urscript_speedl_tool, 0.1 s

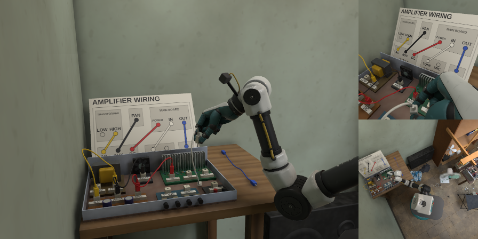R 57 260 875, -53 80 -27, -45 1 89, 0, tips 13 38 123, 18 59 125, 7 45 63, -10 43 56, -22 42 51. Base. Camera 440, -1 22 98, 100 2 0

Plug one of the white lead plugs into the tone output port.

speedl(in_tool([0.050, 0.031, 0.243, 0.03, 0.05, 0.05]), a=5)
rq_move(255)
set_thumb([0.010, 0.001, 0.000])
set_index([0.000, 0.000, 0.000])
set_middle([0.000, 0.000, 0.000])
set_ring([0.000, 0.000, 0.000])
set_little([0.000, 0.000, 0.000])
set_base([0.000, 0.000, 0.00])
